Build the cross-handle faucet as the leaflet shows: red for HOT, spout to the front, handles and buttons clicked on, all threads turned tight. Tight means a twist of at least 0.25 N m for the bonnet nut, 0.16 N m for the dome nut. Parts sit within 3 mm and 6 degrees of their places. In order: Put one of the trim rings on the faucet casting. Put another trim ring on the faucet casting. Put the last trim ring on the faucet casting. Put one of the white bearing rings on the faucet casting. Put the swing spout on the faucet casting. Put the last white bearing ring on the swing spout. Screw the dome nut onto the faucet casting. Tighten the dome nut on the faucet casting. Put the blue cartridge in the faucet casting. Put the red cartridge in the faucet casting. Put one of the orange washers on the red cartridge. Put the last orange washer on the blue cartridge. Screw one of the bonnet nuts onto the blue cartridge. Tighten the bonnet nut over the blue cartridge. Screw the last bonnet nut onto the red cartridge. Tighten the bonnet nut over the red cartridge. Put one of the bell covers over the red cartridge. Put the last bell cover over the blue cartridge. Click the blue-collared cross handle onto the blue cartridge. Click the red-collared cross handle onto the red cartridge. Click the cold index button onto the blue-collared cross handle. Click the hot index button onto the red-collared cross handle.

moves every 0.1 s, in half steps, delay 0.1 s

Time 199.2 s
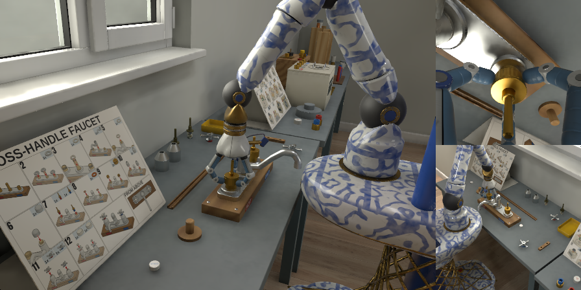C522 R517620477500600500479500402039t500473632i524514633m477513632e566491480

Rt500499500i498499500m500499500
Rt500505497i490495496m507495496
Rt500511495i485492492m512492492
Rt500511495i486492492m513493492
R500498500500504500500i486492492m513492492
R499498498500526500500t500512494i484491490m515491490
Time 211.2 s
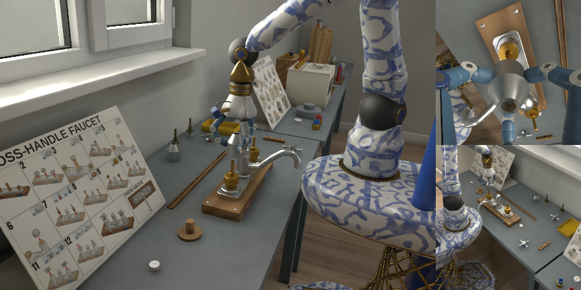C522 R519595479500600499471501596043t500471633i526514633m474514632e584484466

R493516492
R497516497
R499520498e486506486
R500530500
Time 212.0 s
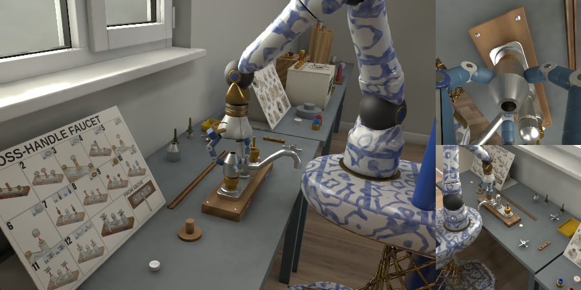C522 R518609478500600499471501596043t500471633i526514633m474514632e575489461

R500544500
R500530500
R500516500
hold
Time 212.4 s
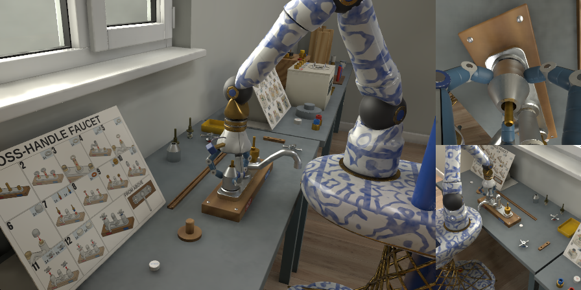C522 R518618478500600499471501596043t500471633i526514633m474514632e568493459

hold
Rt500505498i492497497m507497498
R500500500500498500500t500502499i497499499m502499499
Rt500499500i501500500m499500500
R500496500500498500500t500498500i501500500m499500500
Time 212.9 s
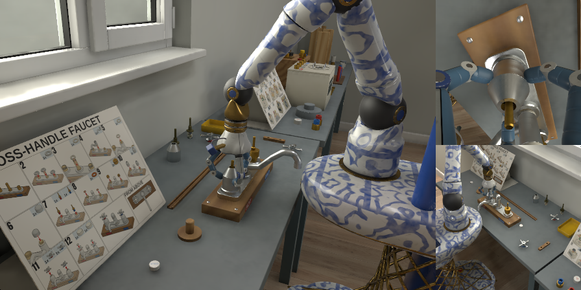C522 R518618478500600499470501595044t500471633i526515633m474514632e568493459

R500480500500500500500t500498500i502501500m499501501
R498460501500502500500t500498500i502501501m499501502
R492438507t500496503i504502504m496503505
R484424519500500500500t500496504i503502504m497502504
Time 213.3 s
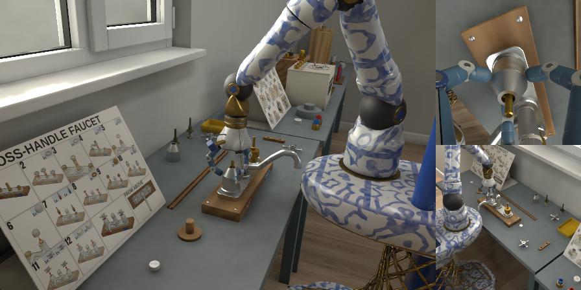C522 R518616478500600499470501595048t500468633i528515633m472515633e570491460

R470426539500496500500m499502502
R457438561502492499500
R446460578503490501500
R442480584503488501500i499500500
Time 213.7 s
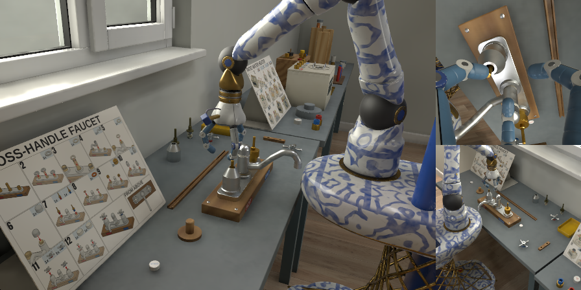C522 R512599485499600499467501595056t500464637i532518637m469518637e574488464

R441496587503486501500
R442506589503484503500
R444514588503482503500e439540532
R445520587503482503500e439546536
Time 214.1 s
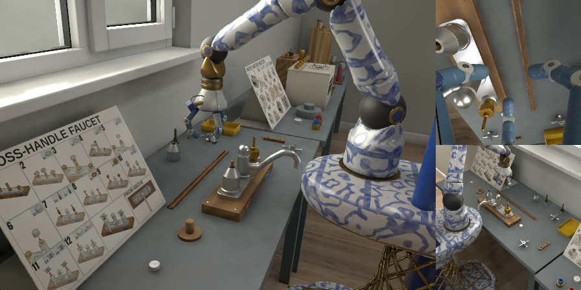C522 R501597501499600500460500591056t500464637i531518637m469518637e563494470

R443526586503482503500e442548544
R444530583501484504500e446550548
R445534585502486506500
R446536583504488505500
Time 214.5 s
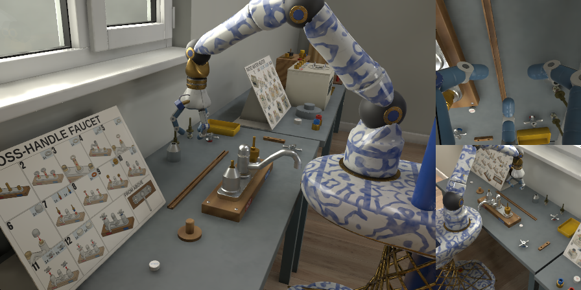C522 R489602520498600501448498585055t500464637i531518637m469518637e550504479

R449538579503488503500
R451540574
R456538564501494504500
R462534551
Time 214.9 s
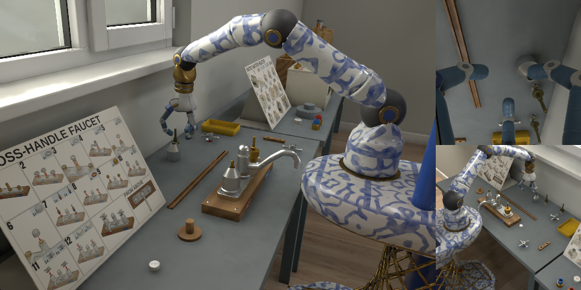C522 R477611539497600501441497580055t500464637i531518637m469518637e540519492

R471528537
R479522523
R489512511
hold
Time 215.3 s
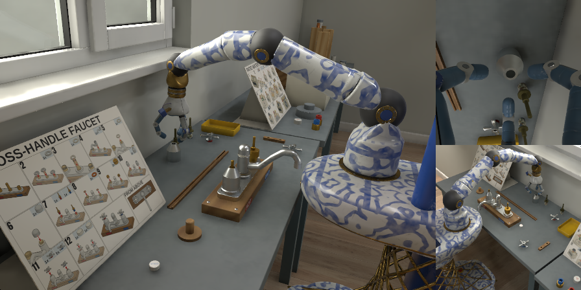C522 R471617548496600501439496579055t500464637i531518637m469518637e536530500

hold
hold
hold
R500520500
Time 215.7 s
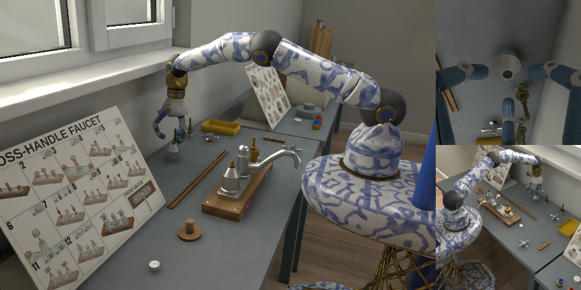C522 R470617548495600502439496579055t500464637i531518637m469518637e536530500

R501540502
R501556502
R501560502
R500550500
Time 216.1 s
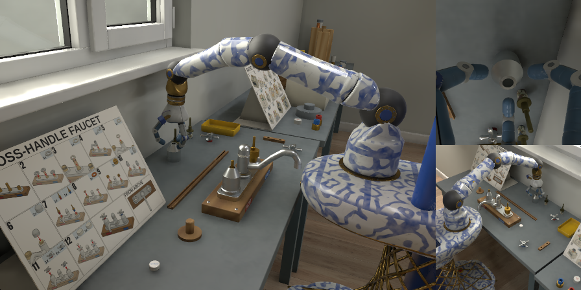C522 R470624548495600502439496579055t500464637i531518637m469518637e535534501

R500534500
R500516500
hold
hold
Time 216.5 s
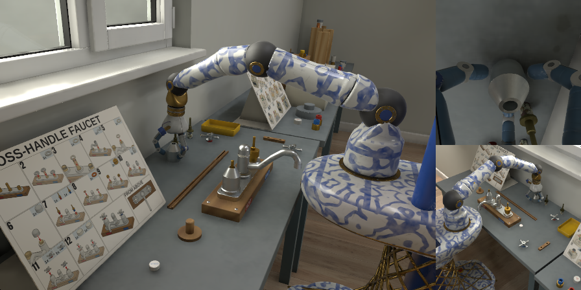C522 R470632548495600502439496579055t500464637i531518637m469518637e534538502

hold
Rt500505496i496498496m504497496
hold
Ri496498497m504498497
Ri497498499m503498499
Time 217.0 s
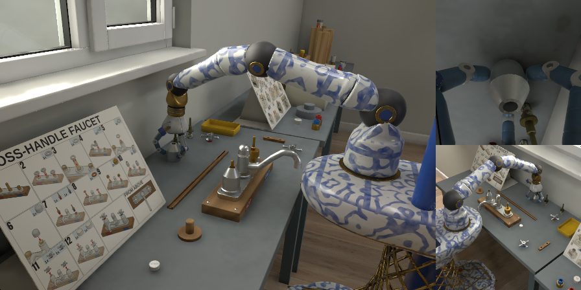C522 R470633548495600502439495579049t500468634i528516634m472516634e534538502

Ri501501500m499501500
Rt500502500i501501500
Rt500500501i499499499m502499499
Rt500503500i493496497m507496497
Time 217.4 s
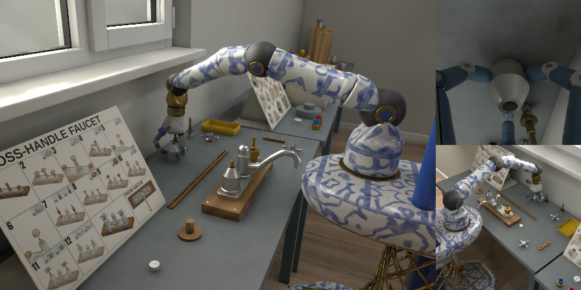C522 R470633548495600502439496579048t500469633i528516634m472516634e534538502

Rt500506498i489494495m511494495
Rt500507498i489494495m511494495
R504490499
R512472498
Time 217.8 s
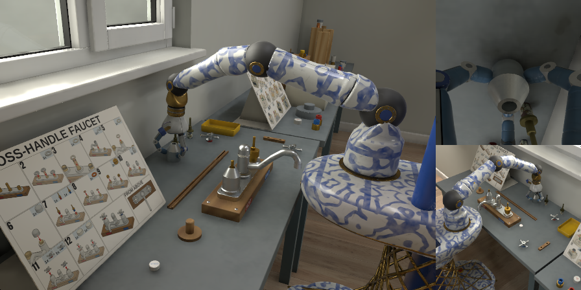C522 R470633548495600502439496579044t500470634i526514633m474515633e534538502

R528452494t500506497
R549438488500502500500
R568432483e535410463
R584434479499504498500
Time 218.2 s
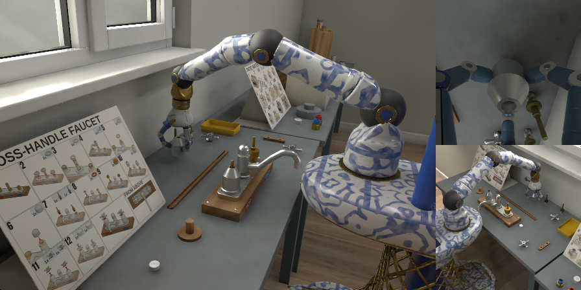C522 R476624547495600502440495580043t500470634i526514633m474514633e537527498

R590438478
R594442477499504498500
R596446476499506498500
R596448476499506498500
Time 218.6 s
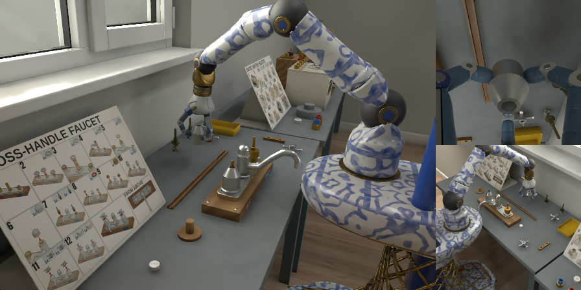C522 R494611542494600502442495581043t500470634i526514632m474514633e549507491

R597452478499506496500
R600454475
R600456475499504498500
R598458476499504498500
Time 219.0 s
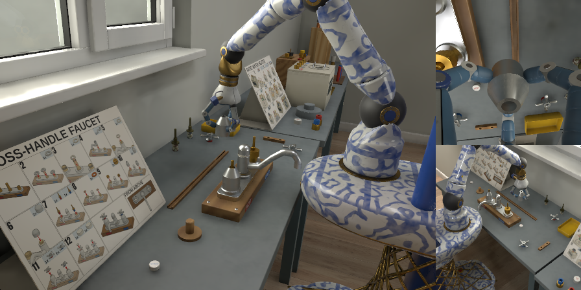C522 R515601537494600502445495583043t500470634i526514632m474514633e565492486

R590466478499504496500
R579474483
R563482485
R547492489
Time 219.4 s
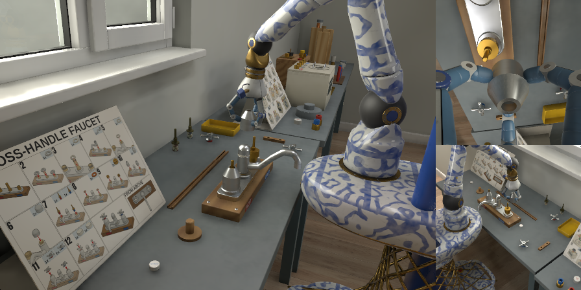C522 R533594532495600502447495584043t500470634i526514632m474514633e584483483

R528498494
R512500498
hold
hold
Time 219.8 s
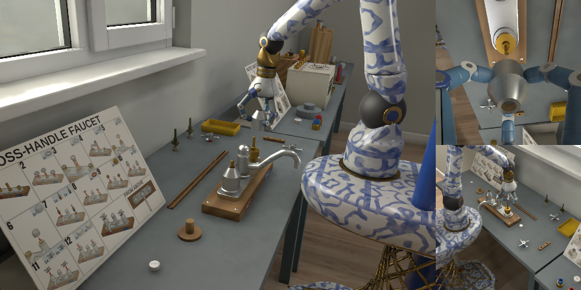C522 R540593530495600502446496584043t500470634i526514632m474514633e591481483

hold
R493504488
R487510477497500499500
R486516473497500497500
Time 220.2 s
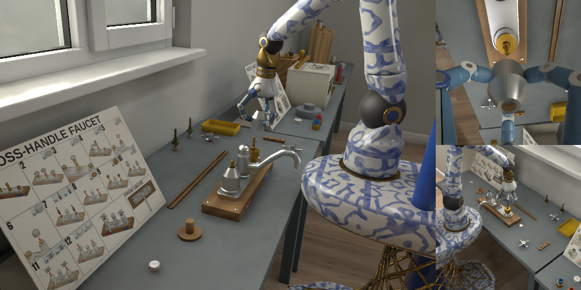C522 R540593529496600502447496584043t500470634i526514632m474514633e590481483

R488518479
R492516486
R497514493i491496496m509495496
R499514498
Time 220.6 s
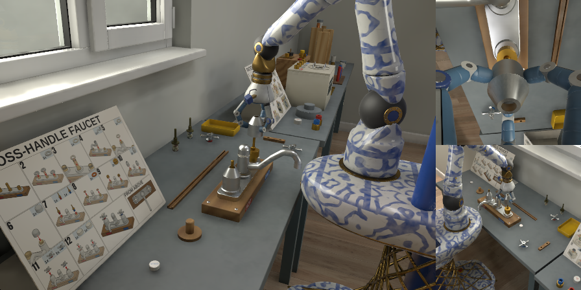C522 R537597524497600501447498585043t500470634i526514632m474514633e586482482

R500516500e481506494
R500526500
R500536500
R501546502
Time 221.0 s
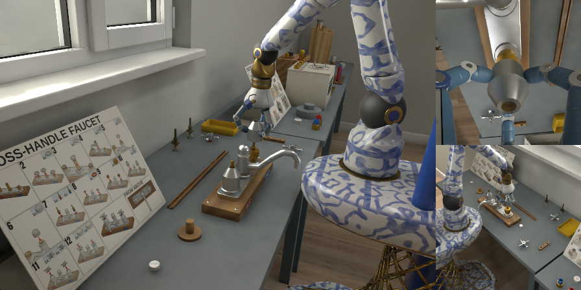C522 R537601524497600501447498584043t500470634i526514633m474514633e582483481

R500552500
R499554498
R500550500
R500538500
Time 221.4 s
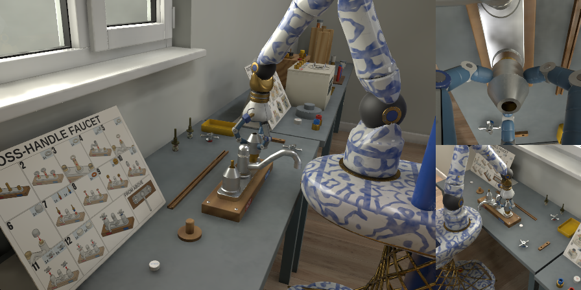C522 R537612524497600501447498585043t500470634i526514633m474514633e573487483

R500524500
R500510500
hold
hold
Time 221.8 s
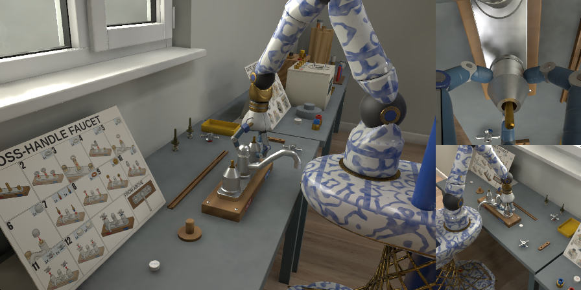C522 R537618524497600501447498585043t500470634i526514633m474514633e569490485

R500500500t500505497i493496497m507497497
R500500500500498500500t500502499i498499499m503499499
Rt500499500i501500500m499500500
R501496502500498500500t500499500i501501500m499500500
R503482501t500498500i501501500m499501500
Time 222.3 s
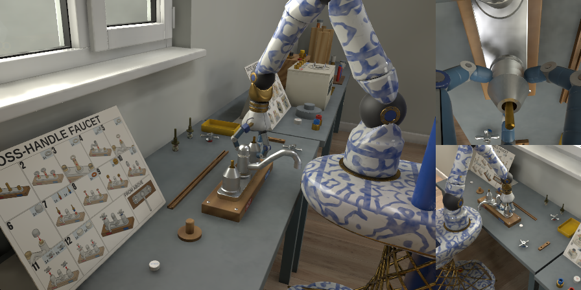C522 R537618524497600501446498584045t500469634i527515633m473515633e569490485

R507464506500504500500t500498500i502501501m498501501
R518446519498508501500t500495503i504502504m496503504
R531438535498512501500t500497502i503502503m497502503
R547452557499522498500t500499501m499501502
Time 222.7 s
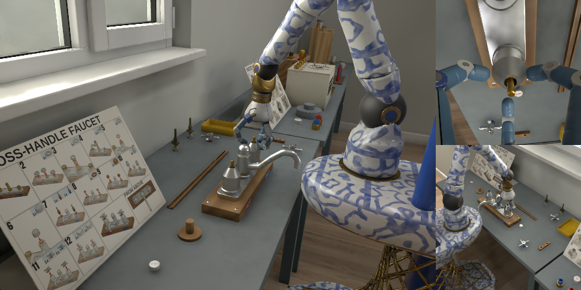C522 R540609527496600500449498586053t500465635i530517635m470517635e575487484

R560472569499532496500
R566494578499538496500
R567508579499544498500
R567520579501546497500t500500501
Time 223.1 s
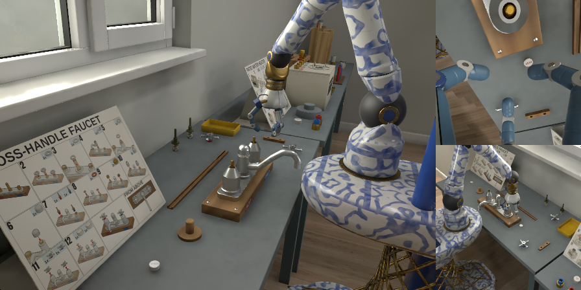C522 R552605541498600500471500596054t500465635i531517636m469517636e580484488

R566528578501546497500
R565534576501546497500e460532552
R563536575499542498500
R560538569501534497500
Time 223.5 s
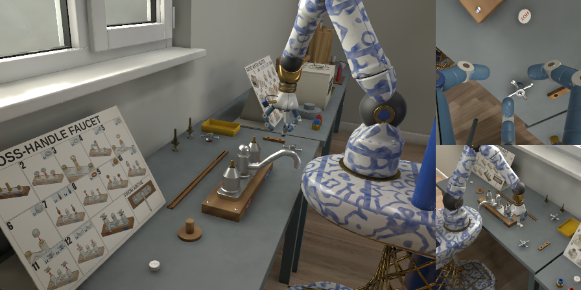C522 R566611557499600500504500600054t500465636i531517636m470517636e574489498

R557542566501528497500
R549540556502518499500
R539536547502510499500
R527528532
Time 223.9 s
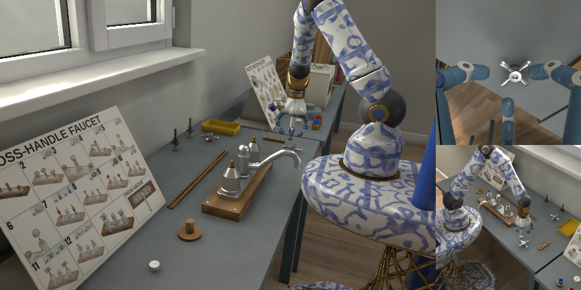C522 R578620570500600499522501598054t500465636i531517636m470517636e570497512

R516522520
R507514508
R503504503
hold
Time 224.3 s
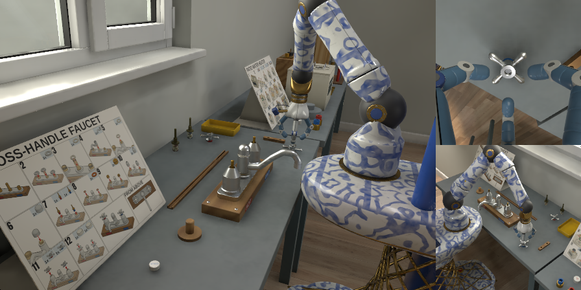C522 R581624574500600500523500597054t500465636i531517636m470517636e569501519

hold
R499512498t500502498i497499497m502499497
R501524497t500508496i492496497m507496496
R502530499t500506498i496498499m503499499
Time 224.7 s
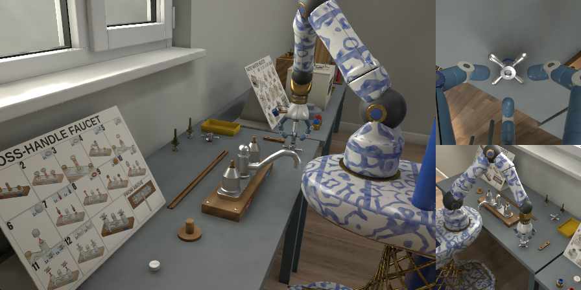C522 R581625574500600500523500597051t500467635i529517634m471516635e569501519

R500530500t500501500i497498500m503499500
R500526500t500496500i497498499m503499499
R500520500t500502499i495497499m506497499
R500510500t500502499i498499498m502499498
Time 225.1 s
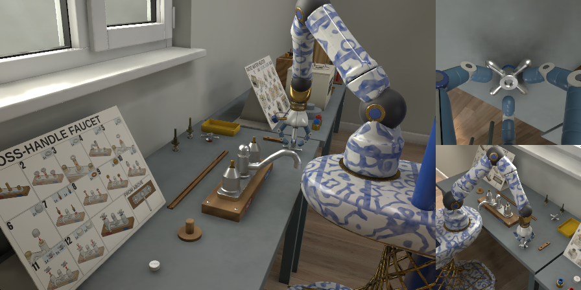C522 R581631574501600500523500597042t500469634i524514633m475514633e569505523

Rt500502498i494497497m506497497
Rt500506497i489494495m511494495
Rt500508496i488493494m512493494
Rm509494495
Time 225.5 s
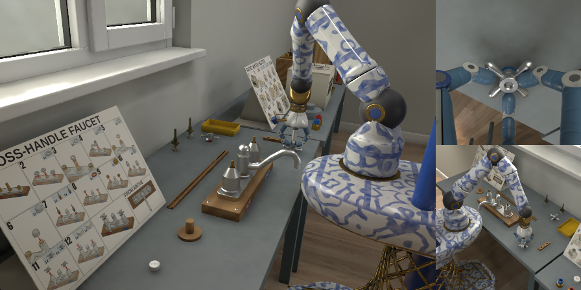C522 R581632574500600500523500597030t500473631i518511630m482511631e569505524

Rt500503500i496497499m504498499
Rt500502501i496498500m504498500
R499490496t500504500i494497498m506497498
R495476491t500505499i492496497m507496497
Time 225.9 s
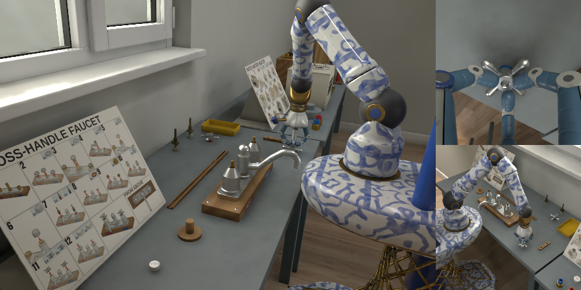C522 R581632574500600500523500597019t500478630i513507630m487507630e569505524

R483456483500492500500t500507498i491495496m509495496
R469440469500482500500i491495495m509495495
R458434456500466500500t500507496i490495493
R450436448500448500500t500508495i489494492m511494492
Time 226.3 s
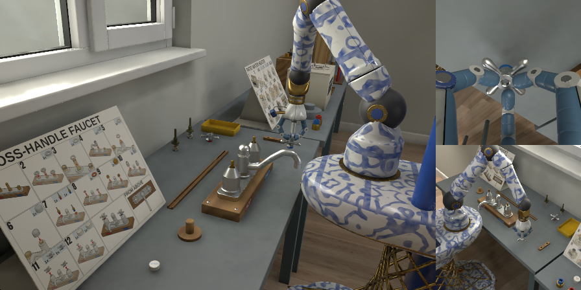C522 R577622569500600500514500599018t500479632i513507632m487507632e570499516

R448444447500434500500t500509494i488493490m512493490
R449452451499430498500i487493490m513493490e522468445
R452456454499428498500e523474453
R455460455497430499500
